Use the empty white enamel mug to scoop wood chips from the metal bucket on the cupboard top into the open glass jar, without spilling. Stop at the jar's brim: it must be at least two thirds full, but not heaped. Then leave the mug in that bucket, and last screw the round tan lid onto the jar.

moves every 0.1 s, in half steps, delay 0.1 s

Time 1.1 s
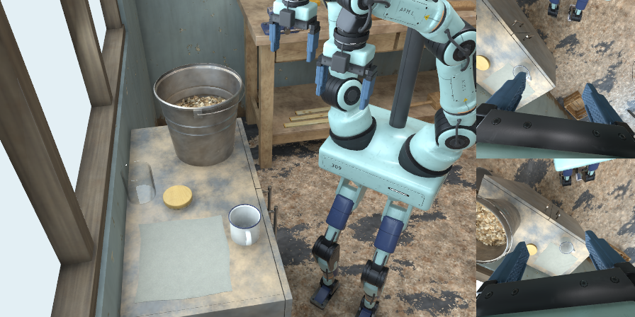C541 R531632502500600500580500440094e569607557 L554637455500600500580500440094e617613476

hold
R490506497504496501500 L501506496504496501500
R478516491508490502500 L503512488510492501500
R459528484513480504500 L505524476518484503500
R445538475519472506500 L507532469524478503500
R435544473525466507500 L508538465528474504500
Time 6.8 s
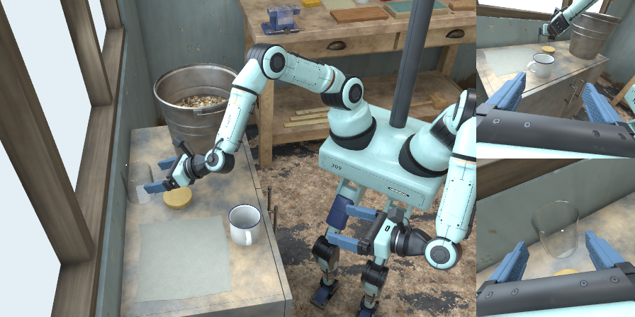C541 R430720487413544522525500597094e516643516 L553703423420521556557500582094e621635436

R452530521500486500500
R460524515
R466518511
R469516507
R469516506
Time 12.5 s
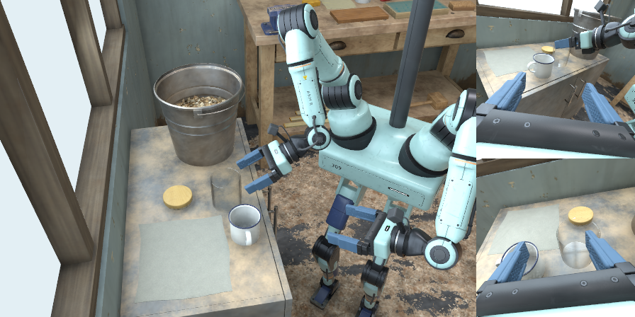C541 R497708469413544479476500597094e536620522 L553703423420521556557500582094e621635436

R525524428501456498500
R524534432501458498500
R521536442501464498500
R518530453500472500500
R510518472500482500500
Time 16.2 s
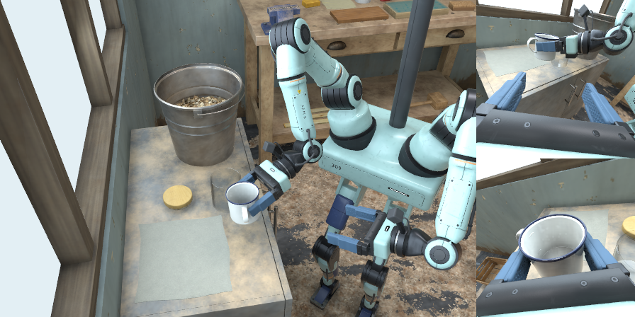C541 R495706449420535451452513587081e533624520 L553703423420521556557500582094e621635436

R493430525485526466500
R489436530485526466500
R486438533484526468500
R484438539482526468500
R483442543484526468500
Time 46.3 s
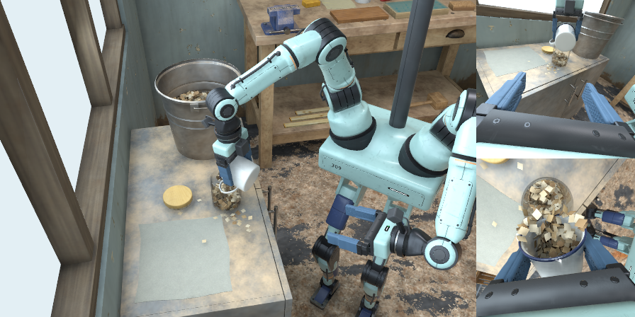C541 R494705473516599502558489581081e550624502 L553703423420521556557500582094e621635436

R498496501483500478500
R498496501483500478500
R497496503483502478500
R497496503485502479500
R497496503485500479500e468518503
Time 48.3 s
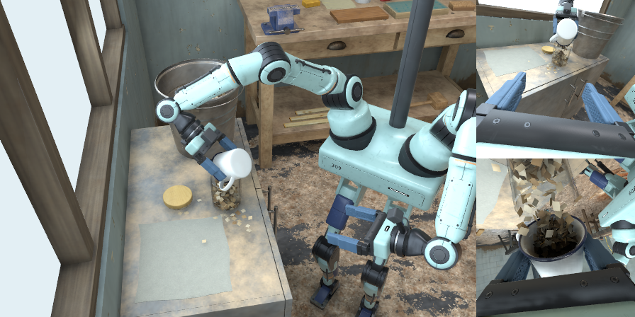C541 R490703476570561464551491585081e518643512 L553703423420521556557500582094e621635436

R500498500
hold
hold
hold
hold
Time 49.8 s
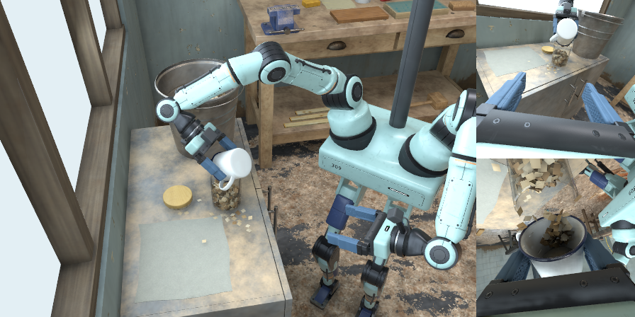C541 R490703476570561464551491585081e518642512 L553703423420521556557500582094e621635436

hold
hold
hold
Re496498507
Re494498515
Re492496521
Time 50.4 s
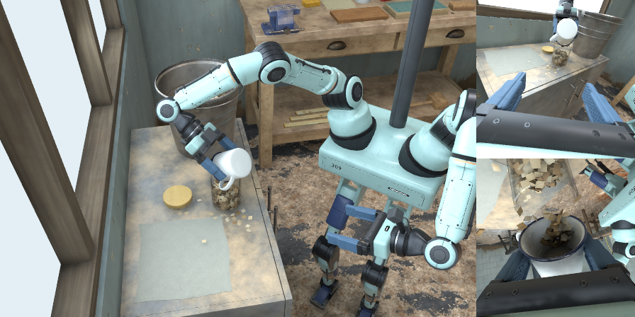C541 R490703475570561464551491585081e518642513 L553703423420521556557500582094e621635436

R500500500501500502500
R503500497507500510500
R506498495513500519500
R508498494521500529500
R510498495523500534500
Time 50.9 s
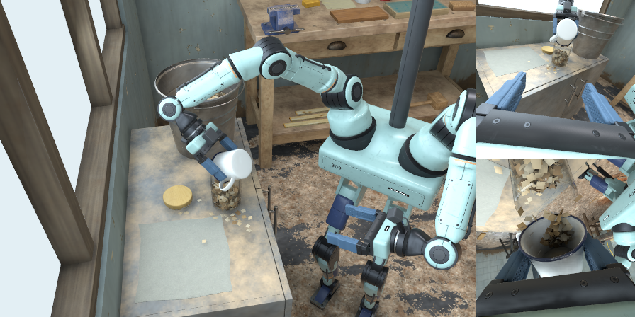C541 R491703475567566466552491585081e519639514 L553703423420521556557500582094e621635436

R510498493525500536500
R510496493525500535500
R508496494525500535500
R506496495525500536500
R506498495525500536500
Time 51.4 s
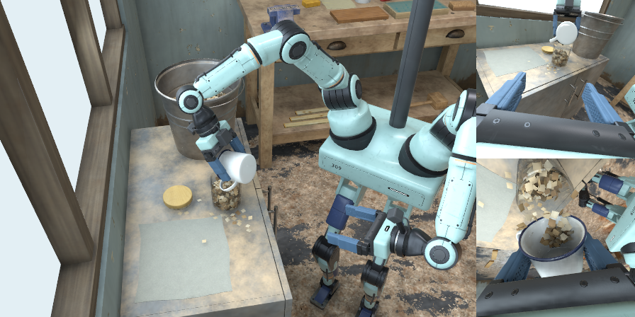C541 R493702474543589483555489583081e533626514 L553703423420521556557500582094e621635436

R506496495525500536500
R505496497527500535500
R506494495527500535500
R506496493525500535500
R506494493525500536500
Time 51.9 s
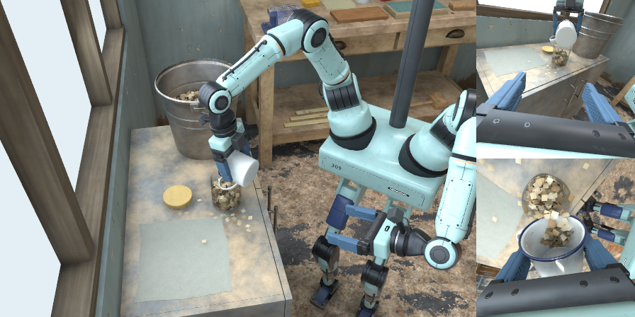C541 R494702473518598500558489581081e542621513 L553703423420521556557500582094e621635436

R504492495525500536500e555490470
R500476506522498531500
R495452530516496523500
R486428554505494510500
R480416573495492496500
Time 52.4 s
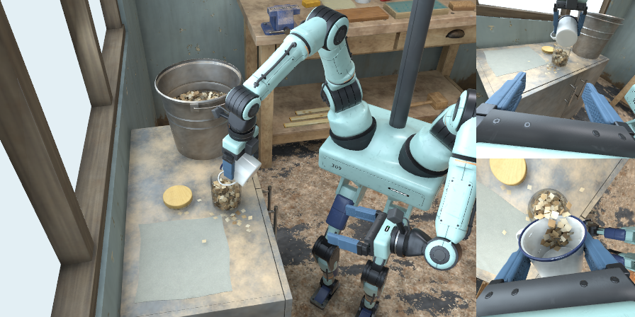C541 R494696475490598518560491580081e553616514 L553703422420521556557500582094e621635436

R478412583491490489500
R477410585489490486500
R477412587491490489500
R475414591491490489500
R474420595491488489500
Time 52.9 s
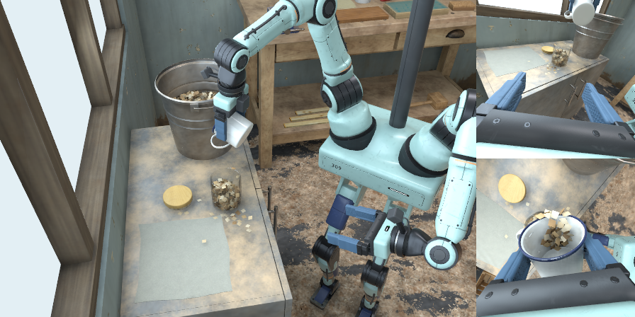C541 R489676494496599511553493585081e546612539 L553703423420521556557500582094e621635436

R473428600491488489500
R469438606491488489500
R468448609489490488500e473524578
R469460614489490488500e476524568
R468474618491488489500e478526562
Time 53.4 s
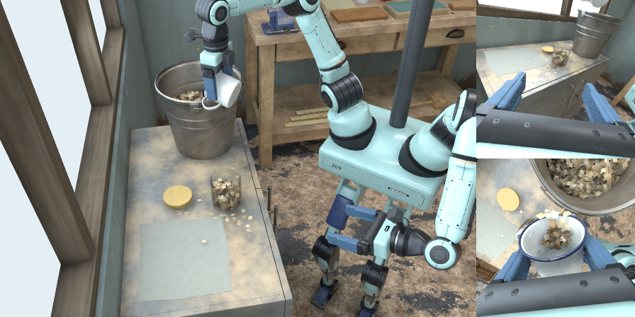C541 R482661518504600502545496589081e540617559 L553703423420521556557500582094e621635436

R467488620491488489500
R467500620491488489500
R470518610487490486500
R479540592486492477500
R490562562484494468500
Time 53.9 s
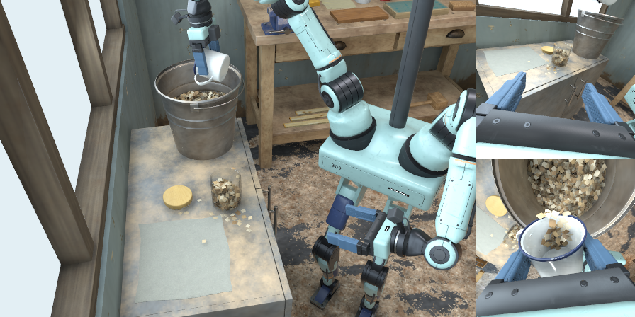C541 R475659542513599495537500593081e535622569 L553703423420521556557500582094e621635436

R499578531486498463500
R506588508487500461500
R512596495487500461500
R512604493487500465500
R508608494491502474500
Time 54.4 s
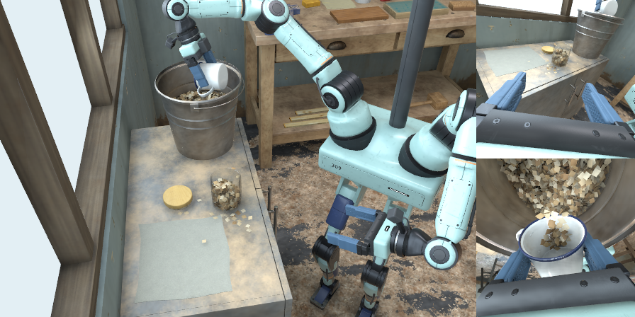C541 R475677550540590484535501594081e522637578 L553703423420521556557500582094e621635436

R505602497493502488500
R501586498e496526522
R499572502500500506500e503512518
R495566503504500509500
R495566503506500514500
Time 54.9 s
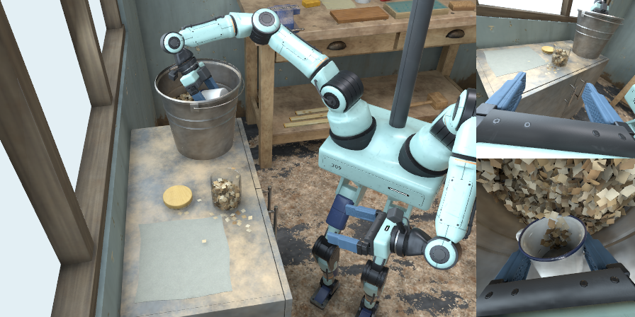C541 R476699549550584480535501594081e518648583 L553703423420521556557501582094e621635436

R494566505508500517500
R491566502512500524500
R487564502514500531500
R479554502516500536500
R472540502515500540500
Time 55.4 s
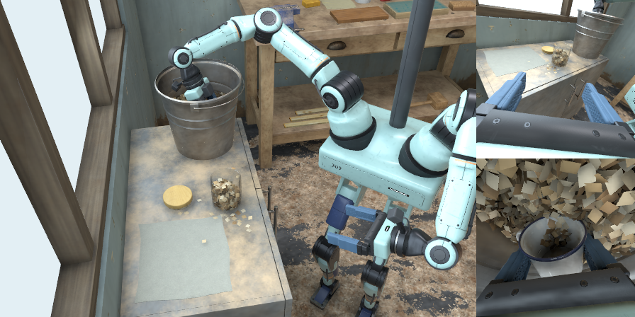C541 R474714549536592486535500594081e520648587 L553703422420521556557500582094e622635436

R466530502515500542500
R465522504514500544500
R466518509517500542500e531452486
R469514514519502543500
R470508516519502541500
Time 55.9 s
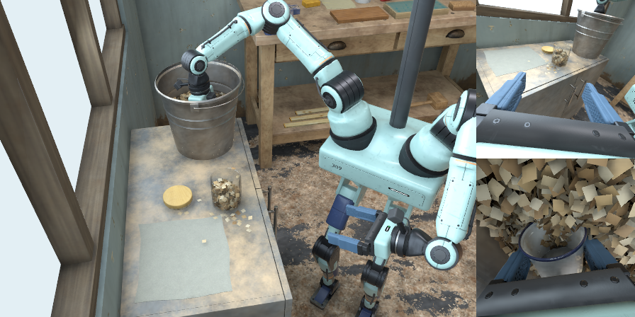C541 R467719550504600499535500594081e528637585 L554703423420521556557501582094e621635436

R472498517519502541500
R475486515521502542500
R480472513521502544500
R485454510521502544500
R485438508519502541500
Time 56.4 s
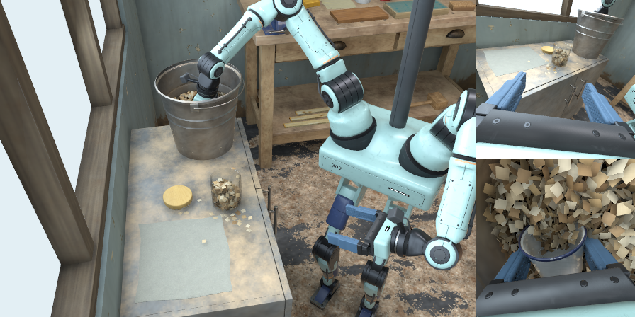C541 R463717552476596511537498593081e535626578 L553703423420521556557500582094e621635436

R481422509519502535500
R474408509516504530500
R472400511510502522500
R478404512501500511500e521510548
R488414511492496498500e516520559
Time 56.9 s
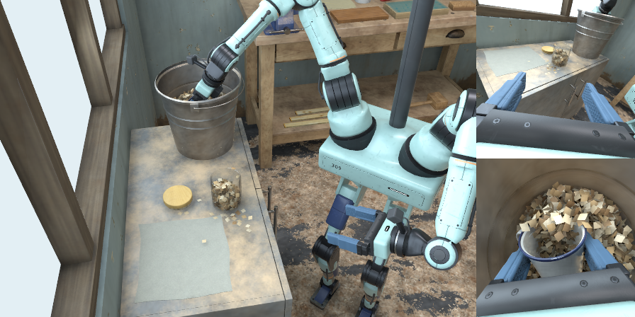C541 R458697554451584524539497592081e547618575 L553703423420521556557500582094e621635436

R501424511482492484500e509528563
R512436510476488476500e503534559
R518442509471486471500e495534553
R519452508473486471500
R515458506478488475500
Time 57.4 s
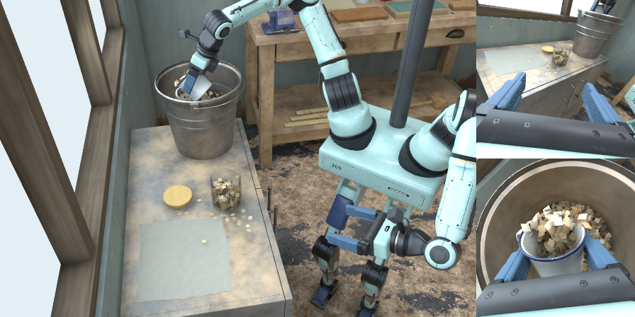C541 R459682556461591509533505594081e548624586 L553703423420521556557500582094e621635436

R510472503486492483500
R506484502
R502494501497498497500
hold
R500500500500500500500
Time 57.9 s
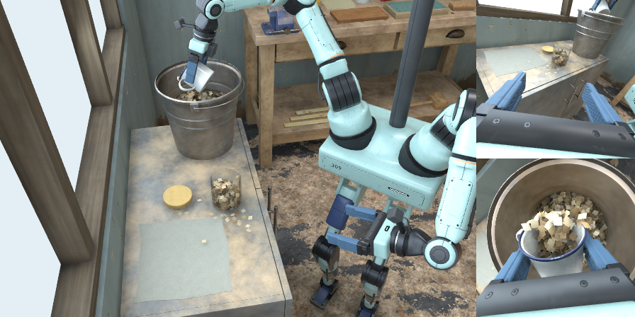C541 R461676557472596496529512595081e546627589 L553703423420521556557500582094e621635436

R500500500
hold
R500498500
hold
hold
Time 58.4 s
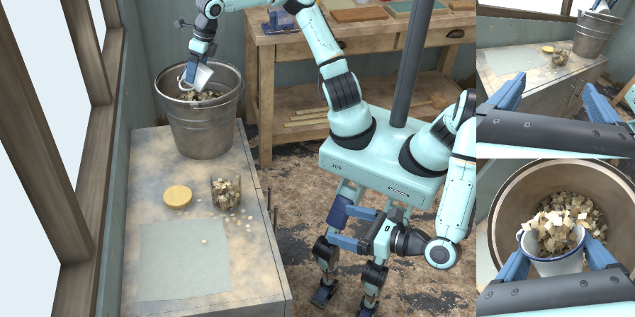C541 R461676557472596496529512595081e546627589 L553703423420521556557500582094e621635436

hold
hold
R507506498498500491500
R514512494497500482500
R522518488496500470500
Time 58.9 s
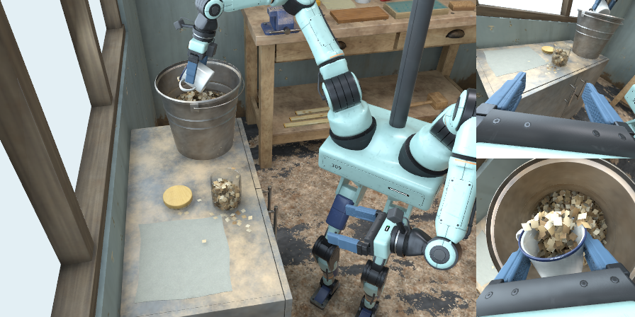C541 R462676557475597496529512595081e545627589 L553703423420521556557500582094e621635436

R528520483494500463500
R532518482494500457500
R534518483494500457500
R534518483494500457500
R532520482494500457500
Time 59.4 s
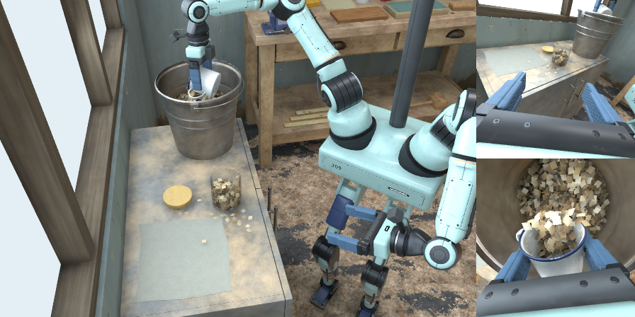C541 R468681554505600492532506595081e537629584 L553703423420521556557500582094e621635436

R532528484494500457500
R529538486493500458500
R524556488494500465500
R517570492494500471500
R509574496495500482500
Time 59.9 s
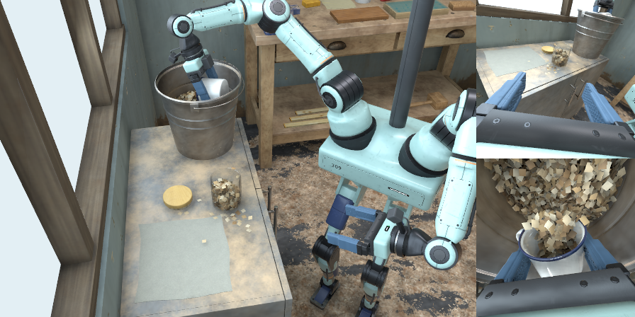C541 R475690550536592487533500594081e525637582 L553703423420521556557500582094e621635436

R502570501497500489500
R499564502
R497562503
R497562503501500502500
R495564503502498507500
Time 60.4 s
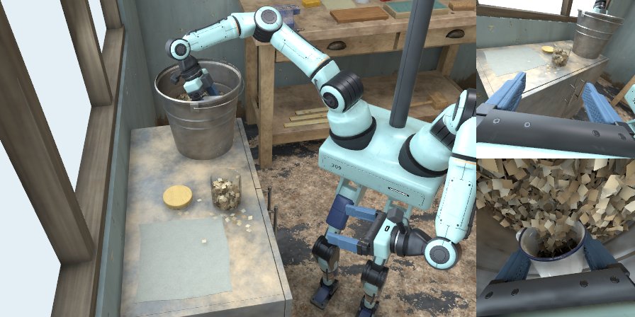C541 R475706550543589486533499594081e520647586 L553703423420521556557500582094e621635436

R494564500504498514500
R489564501506498521500
R481554501510500530500
R475546501512500537500
R468532501513500541500
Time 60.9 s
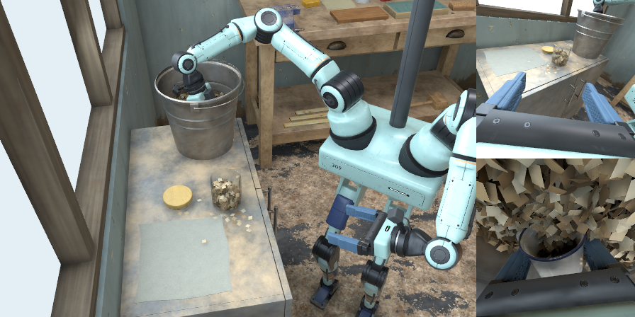C541 R472719550527596491532499595081e521648589 L553703423420521556557501582094e621635435

R466524502512500543500
R465518506512500543500
R466516511515502542500e529456488
R466512515517502542500
R468506516519502541500
